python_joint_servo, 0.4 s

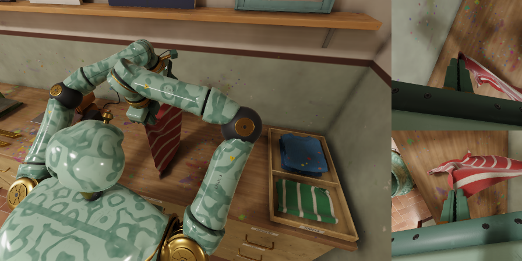R joints 149 17 -81 100 -105 120 -43, 403 -10 341, 37 6 -93, 93 0 37, 3. L joints 138 12 -96 62 134 -81 -6, 648 -9 345, 48 -41 -78, -88 -23 -42, 2. Torso joints 218. Base. Camera -9 -299 738, 70 23 -68, 30 -95 -1
right.servo_j([2.608, 0.288, -1.411, 1.746, -1.834, 2.097, -0.754])
right.gripper.move(0.003)
left.servo_j([2.412, 0.204, -1.673, 1.079, 2.346, -1.416, -0.106])
left.gripper.move(0.002)
torso.move(0.218)
base.move(0.000, 0.000, 0.000)

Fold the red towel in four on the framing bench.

right.servo_j([2.515, 0.463, -1.413, 1.962, -1.843, 2.051, -0.703])
right.gripper.move(0.000)
left.servo_j([2.355, 0.092, -1.709, 1.058, 2.251, -1.323, -0.056])
left.gripper.move(0.000)
torso.move(0.219)
